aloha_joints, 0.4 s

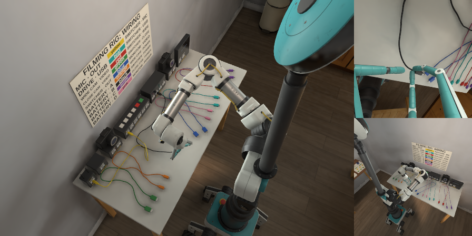R joints 118 22 -110 111 -78 94 -3, 411 -83 74, -1 -37 -93, -4 -93 37, 15, tips 0 -29 167, 6 1 199, -7 1 199. Torso joints 246. Base. Camera 146 500 1367, 25 -47 -85, -88 -47 0
[2.058, 0.379, -1.925, 1.943, -1.365, 1.635, -0.053, 0.09, 0.000, -0.029, 0.167, 0.006, 0.001, 0.199, -0.007, 0.001, 0.199, 0.246, 0.000, 0.000, 0.000]

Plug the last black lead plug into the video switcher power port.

[2.090, 0.564, -1.930, 2.009, -1.688, 1.484, -1.074, 0.16, 0.000, -0.029, 0.167, -0.016, -0.003, 0.190, 0.016, -0.003, 0.190, 0.248, 0.000, 0.000, 0.000]
